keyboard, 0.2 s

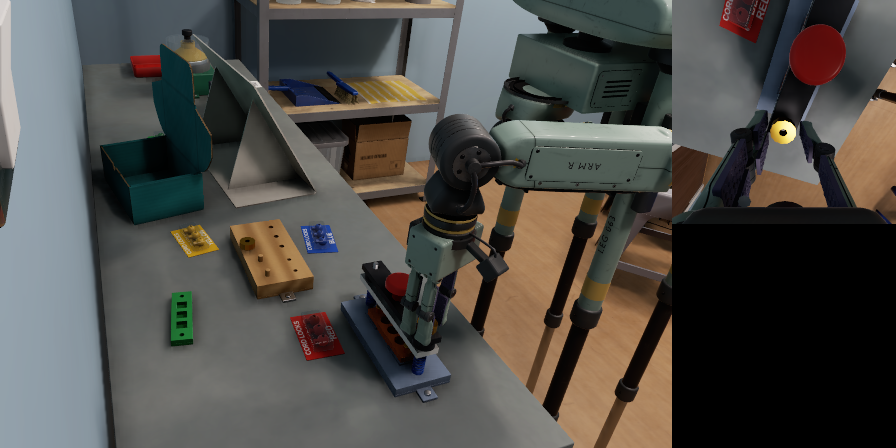R 161 495 594, -1 100 0, 74 0 67, 36. Base. Camera 611, 4 51 86, 100 -7 0

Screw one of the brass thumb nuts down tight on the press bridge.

> q20
